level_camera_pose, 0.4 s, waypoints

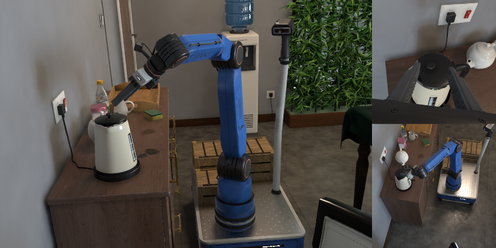R -252 387 1318, -72 64 27, 36 1 93, 56. Camera 683, -2 35 94, 100 5 0
R437597579428564527536501593056

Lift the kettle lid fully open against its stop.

R425610582428564527536500593056
